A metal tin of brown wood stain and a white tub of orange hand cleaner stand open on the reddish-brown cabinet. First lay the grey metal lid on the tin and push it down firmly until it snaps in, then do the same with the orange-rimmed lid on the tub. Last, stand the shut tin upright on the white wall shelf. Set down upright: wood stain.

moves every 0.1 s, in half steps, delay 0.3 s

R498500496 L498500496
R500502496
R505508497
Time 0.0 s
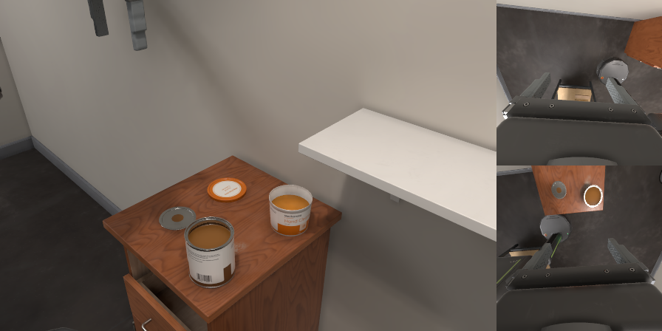C532 R448552420500600500570500429110e416516356 L292555636500600500570500429110e288522566

R514516497501498497500 L499498494
R526528498502498495500
R534542500501498493500
R543554505502496490500
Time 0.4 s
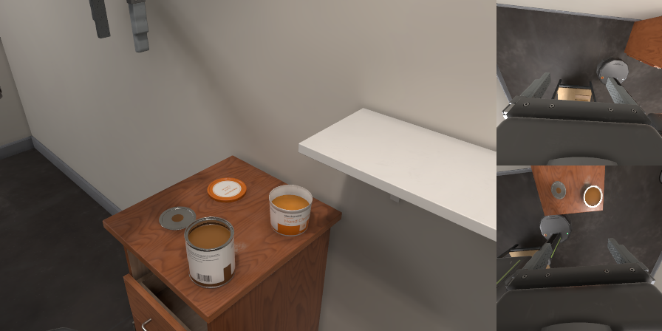C532 R449554420501600500571499429110e418518356 L292555636500600500570500429110e288522566

R548562511503494489500
R551570516506494486500
R550576523508494485500
R551582532511494483500e557590506
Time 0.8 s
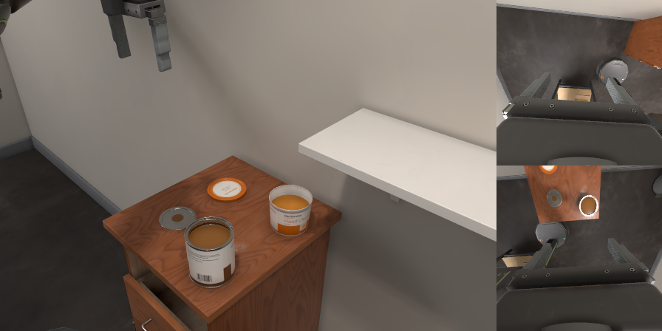C532 R459566422507600502573496431110e427527355 L292555636500600500570500429110e288522566

R545582540513492482500e559608510
R540580551517492480500e552616513
R534576557519494481500
R527570565524494481500
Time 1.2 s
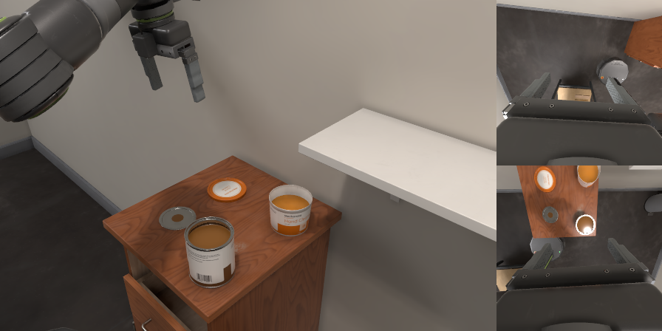C532 R469581429517598509575493434110e437542355 L292555636500600500570500429110e288522566

R518560569526496480500
R509552570527496482500
R504540568527498483500
R499530564526500484500
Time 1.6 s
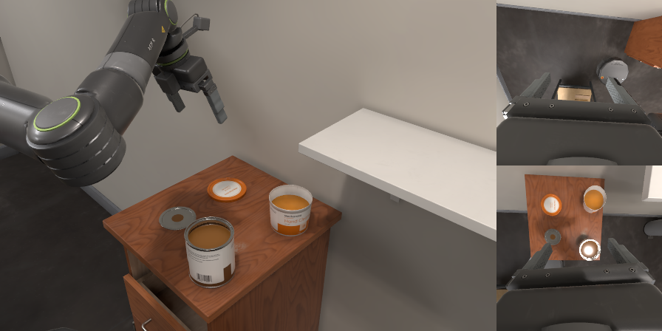C532 R477599445532591527577492437110e448572361 L292555636500600500570500429110e288522566

R496522556525500487500
R494514548523500488500
R493510539520502490500
R492504529515502494500
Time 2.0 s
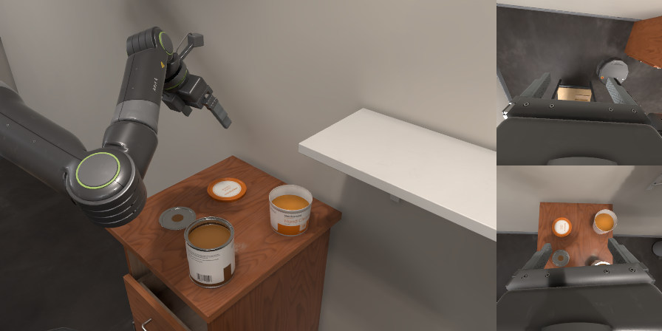C532 R477607459541580544577496436110e449594369 L292555636500600500570500429110e287522566

R496502518512500496500
R497500508507500496500
R496500502
hold
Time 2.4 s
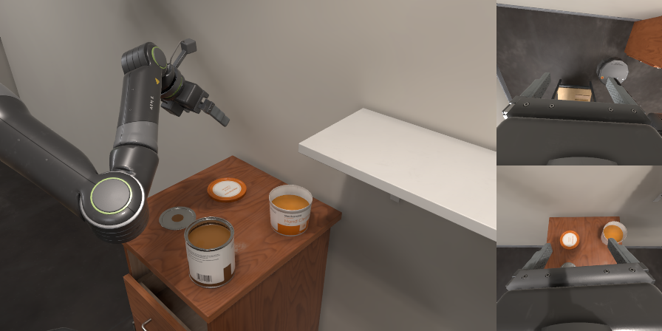C532 R476608466545572552576499435110e448603373 L292555636500600500570500429110e287522566

hold
R501498497
R498500496
R489522497497500504500
R480552497493500508500
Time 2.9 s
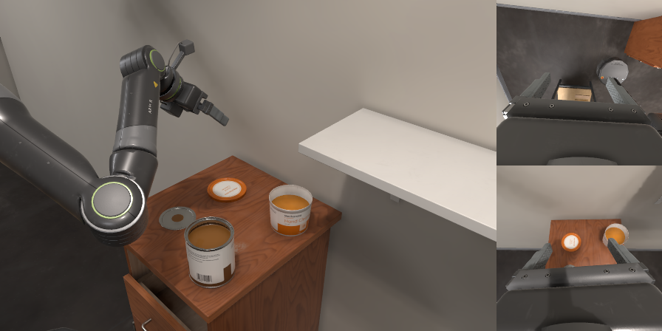C532 R476608467546571554576500435110e448606374 L292555636500600500570500429110e287522566

R474580498488500511500
R465598498484500513500
R461604498484500513500
R461606498484500513500
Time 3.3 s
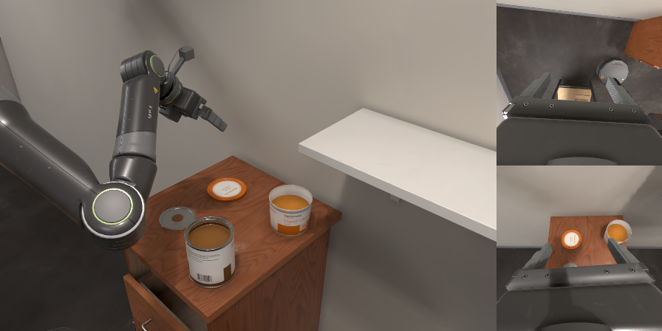C532 R474614467544573552576500435110e446611376 L292555636500600500570500429110e287522566

R461608498483500515500
R461608498483500515500
R462606497482500514500
R462606497482500514500
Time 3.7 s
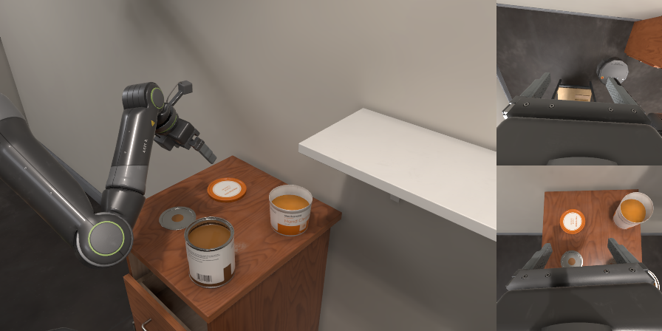C532 R465639468535584541576500435110e428638389 L292555636500600500570500429110e288522566

R463602499484500513500
R465594498486500512500
R471574497489500510500
R480552497493500508500
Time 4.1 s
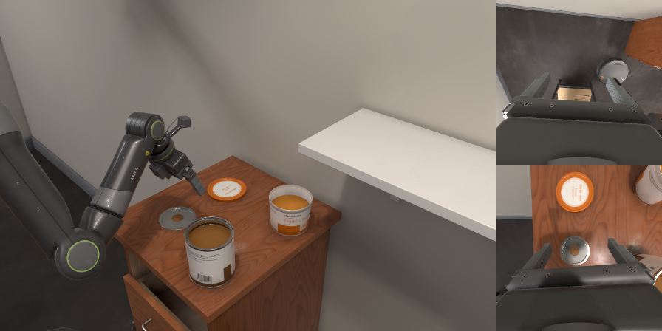C532 R457663468525592530576500435110e408651399 L291555636500600500570500429110e288522566

R491528496496500505500
hold
hold
R501498497
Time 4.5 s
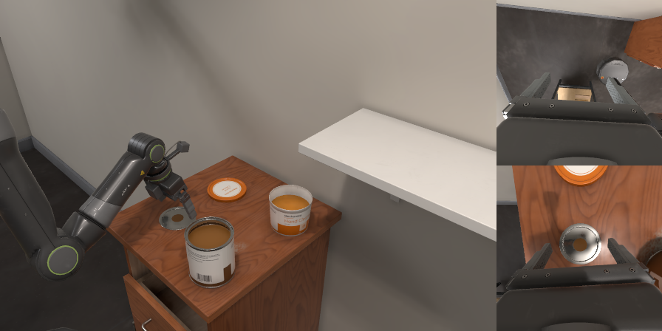C532 R451678468519596523576501435110e399655403 L291555636500600500570500429110e288522566

hold
hold
hold
R500498496
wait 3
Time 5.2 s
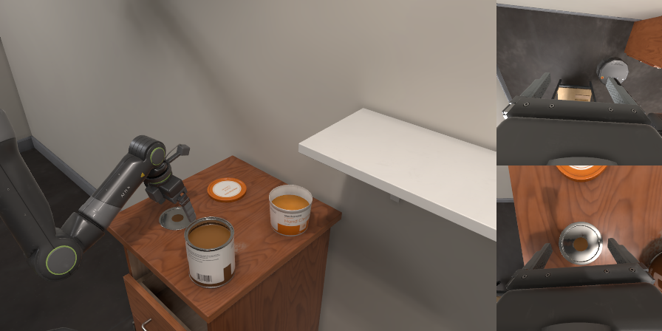C532 R452678468519596522576500435110e400655403 L291555636500600500570500429110e288522566

R503510496
R504522495500502500500
R503524496
R501518497
R499512498
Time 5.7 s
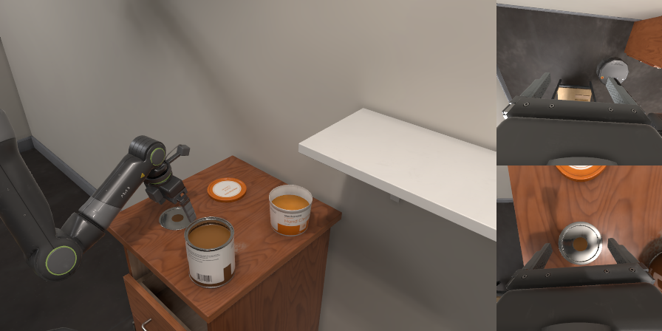C532 R452680467519596522576500435110e399655402 L291555636500600500570500429110e288522566

R499508498
hold
hold
R501500497502500499487
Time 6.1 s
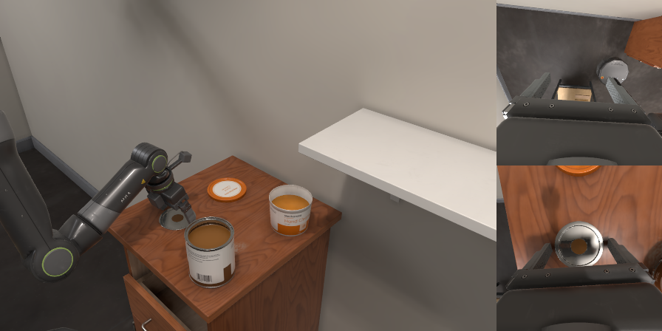C532 R452683467519596522576500435110e398655402 L291555636500600500570500429110e288522566

hold
R501500497500500500500
hold
hold
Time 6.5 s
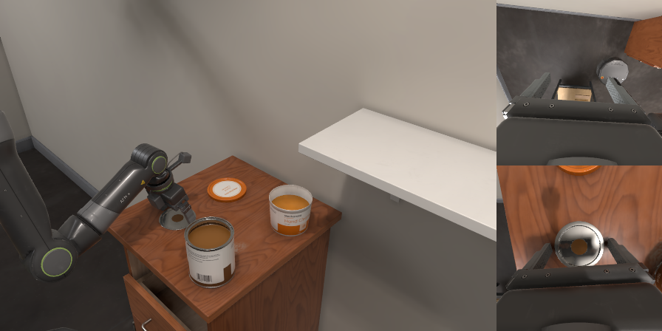C532 R452684468519596523576500435110e397655402 L291555636500600500570500429110e288522566

hold
R499500498500500500492
hold
hold
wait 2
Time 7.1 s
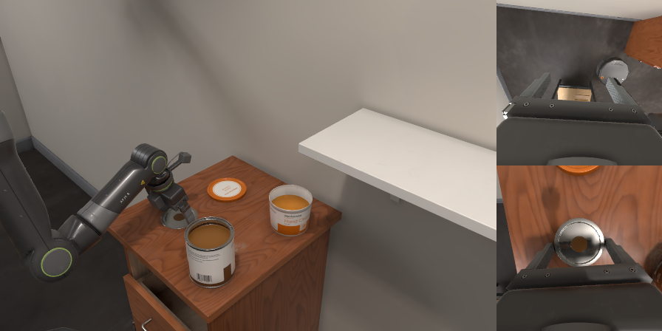C532 R452684468519596522576500435102e397655402 L292555636500600500570500429110e288522566

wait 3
R498496496 L501494493e504500503
R498484496e501484502 L501482493e504488503
R501468497e502468504 L499466494e505472504
R501454497e505458504 L499452494e507468505
R501446497e508456503 L499446494e513474511
R501448497e506456503 L501448493e513474511
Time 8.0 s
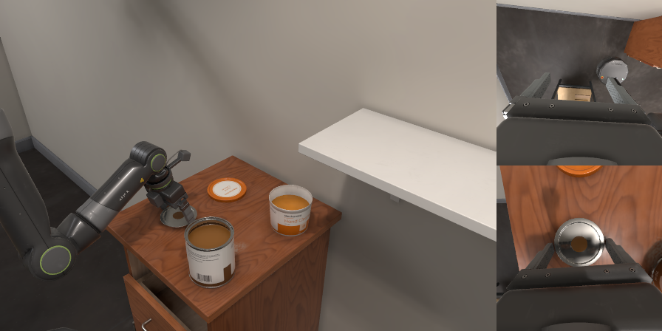C532 R452681468519596522576500435102e397654402 L292553636500600500570500429110e288520566

R501456497e504456503 L502454495e507466505
R501458497e502458504 L501458493e503460501
R498464496e499460503 L499464494e499456498
R498476496e495466503 L498476492e495454494
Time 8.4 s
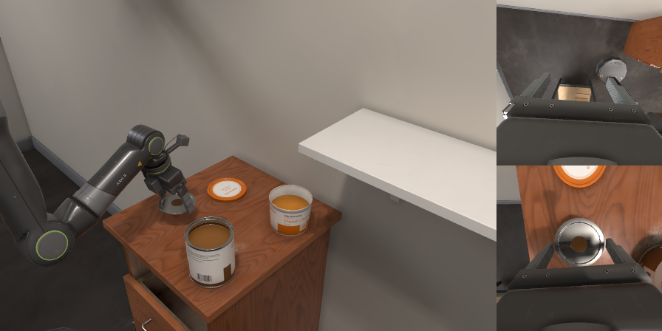C532 R452670468519596522576500435102e398644402 L291541636500600500570500429110e289513567

hold
hold
hold
R502498499
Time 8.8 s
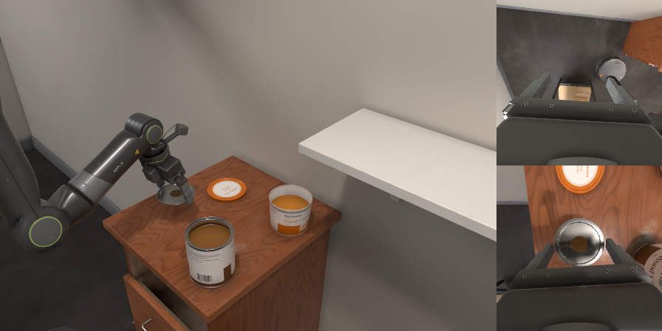C532 R452664467519596522576500435102e397635402 L291535636500600500570500428110e287501566

hold
R501488493
R506468486
R515452472500502500500
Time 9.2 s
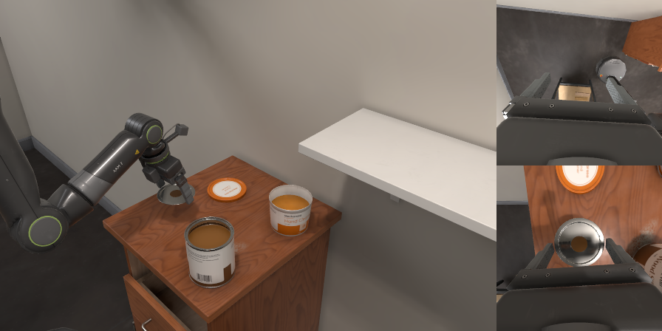C532 R452664468519596522576500435102e397636402 L292535637500600500570500429110e288502566

R526444450 L501498493
R536446431500502500500
R543456419501502502500
R546468415501502502500
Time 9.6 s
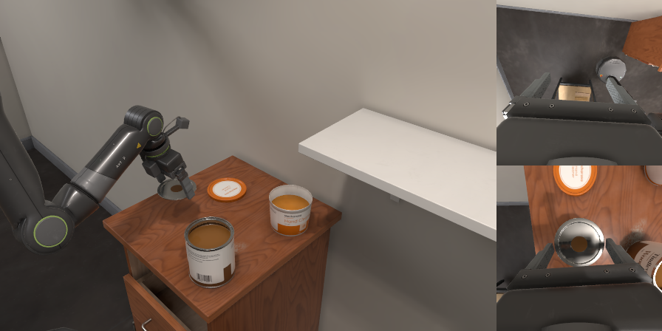C532 R454657464520596522575500434102e402634399 L291535637500600500570500429110e287502566

R547480412
R548490410502502499500
R548496410502504499500
R547498412
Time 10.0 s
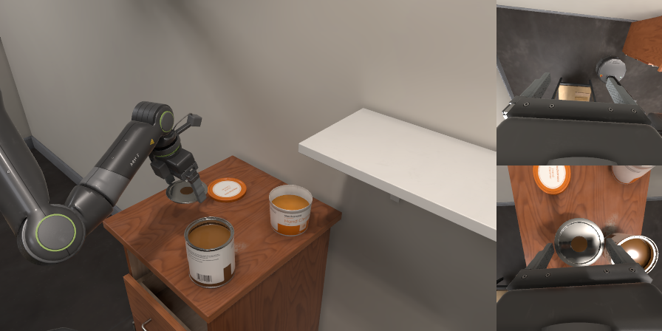C532 R465648444519596522574500433102e420614370 L292535636500600500570500429110e288502566

R543502419499502498500
R536510434
R523520457
R510520479
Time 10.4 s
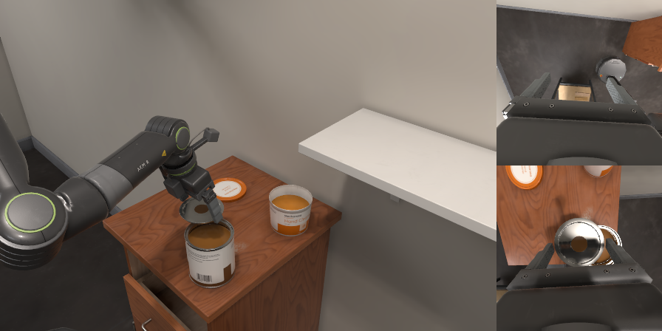C532 R475648428520596522573501432102e424597355 L292535636500600500570500429110e288502566

R501510493
hold
hold
hold
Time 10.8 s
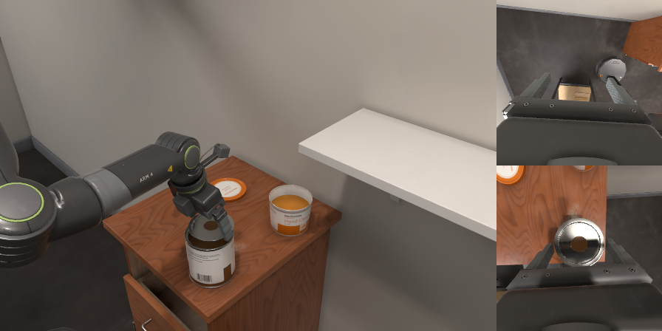C532 R479652420520596522573500431102e424590350 L292535636500600500570500429110e288502566

hold
hold
R497496499
hold
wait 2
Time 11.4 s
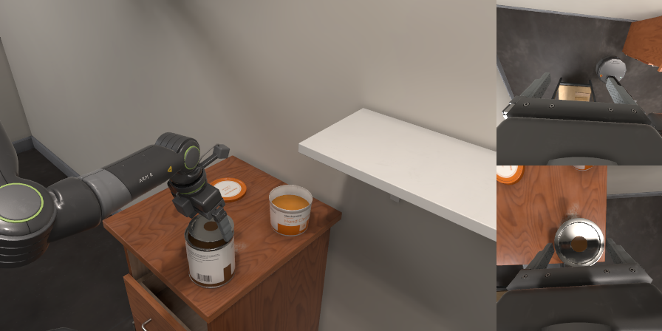C532 R479651420520596522573500431102e424590350 L292535636500600500570500429110e288502566

R494502492500502500500
R490508489
R493510490
R495510496
R499508498
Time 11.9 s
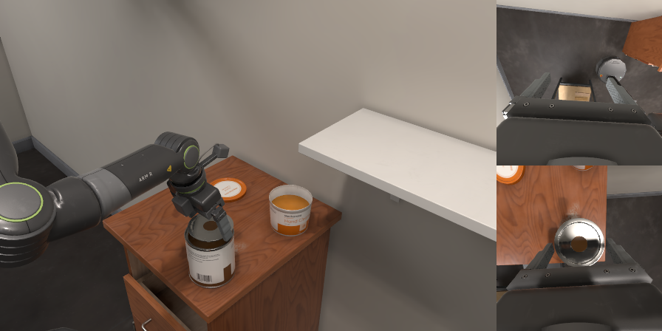C532 R478652419520596521572500431102e423590349 L292535636500600500570500429110e288502566

R499506498500500500510
hold
hold
hold
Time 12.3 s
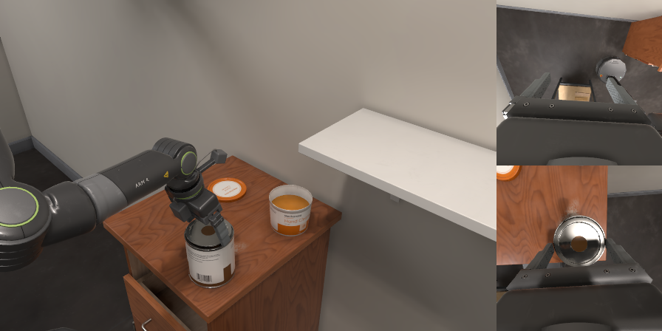C532 R478654419520596521572500431102e422592349 L292535636500600500570500429110e288502566

hold
hold
R499496498
R499486498
